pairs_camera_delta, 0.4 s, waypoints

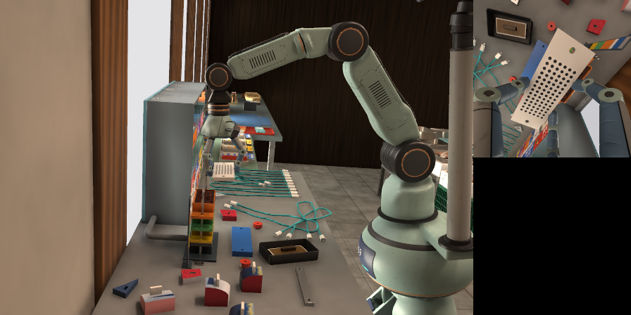R -49 30 1262, 0 98 21, -100 0 -2, 72, tips 0 -48 147, 36 22 146, -36 23 146. Base. Camera 577, 7 -97 -25

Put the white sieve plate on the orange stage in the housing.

position x=-48 y=+6 z=-15 rotation rx=-0.2 ry=+0.1 rz=-0.3 grip=-15 thumb thumb_x=+0 thumb_y=+6 thumb_z=-1 index index_x=-3 index_y=-4 index_z=-1 middle middle_x=+3 middle_y=-3 middle_z=-1 | base forward=+0 left=+0 turn_left=+0.0
